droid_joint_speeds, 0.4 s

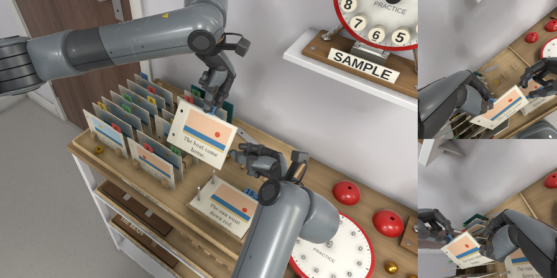R joints 21 27 -6 98 75 -66 62, 624 -109 192, -12 97 -19, 88 1 -48, 18, tips 17 29 124, 25 64 125, 6 64 125, -13 40 66. L joints 75 19 -47 66 60 -102 58, 641 -4 248, -48 -6 -87, -87 -10 49, 0, tips 17 -41 123, 24 -54 124, 6 -54 124, -14 -43 56. Torso joints 638. Base. Camera 252 -340 727, 50 43 -75, 67 -74 2

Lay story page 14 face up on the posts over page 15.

[0.04, -0.03, -0.03, -0.04, 0.09, -0.05, -0.09, 0.88, 0.000, 0.013, 0.000, 0.000, -0.011, 0.000, 0.000, -0.011, 0.000, 0.000, 0.000, 0.000, 0.00, 0.00, 0.00, 0.00, 0.00, 0.00, 0.00, 1.00, 0.000, 0.000, 0.000, 0.000, 0.000, 0.000, 0.000, 0.000, 0.000, 0.000, 0.000, 0.000, 0.000, 0.000, 0.000, 0.000]
